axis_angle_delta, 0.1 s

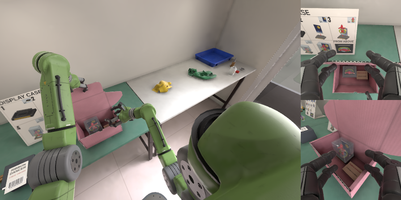R 594 -126 143, 69 59 -42, 65 -76 0, 62, tips 18 -39 147, 18 39 146, -18 39 147, -18 -39 146. L 715 -18 324, 56 -5 -83, -7 -100 1, 66, tips 19 41 147, 18 -41 147, -18 -41 147, -18 41 147. Base. Head -37 45. Camera 99 -50 727, 57 -42 -71, -60 -80 0

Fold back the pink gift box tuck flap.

right position: 0.0 0.0 -0.7; rotation: -0.18 -0.68 -0.71 0.1; gripper: 6.3; thumb: 0.0 0.0 0.0; index: 0.0 0.0 0.0; middle: 0.0 0.0 0.0
left position: -0.1 -0.1 -1.0; rotation: 0.59 0.79 -0.15 0.1; gripper: 6.6; thumb: 0.0 0.0 0.0; index: 0.0 0.0 0.0; middle: 0.0 0.0 0.0; ring: 0.0 0.0 0.0
base: 0.0 0.0 0.0
head: 0.2 0.0
